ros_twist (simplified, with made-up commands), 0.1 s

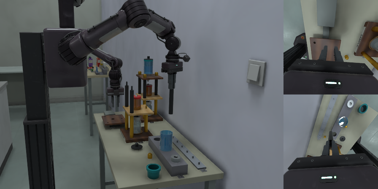R 537 -162 336, 0 -1 -100, -86 -51 0, 7. L 342 347 112, 1 0 -100, 100 1 1, 22. Base. Camera 56 -1367 602, 26 94 -23, 97 -26 1

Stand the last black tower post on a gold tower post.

right_twist: {linear: {x: -0.084, y: 0.260, z: 0.033}, angular: {x: 0.00, y: 0.00, z: 0.00}}
right_gripper: {position: 0.000}
left_twist: {linear: {x: 0.000, y: 0.004, z: -0.002}, angular: {x: 0.00, y: 0.00, z: 0.00}}
left_gripper: {position: 0.022}
cmd_vel: {linear: {x: 0.000, y: 0.000}, angular: {z: 0.00}}
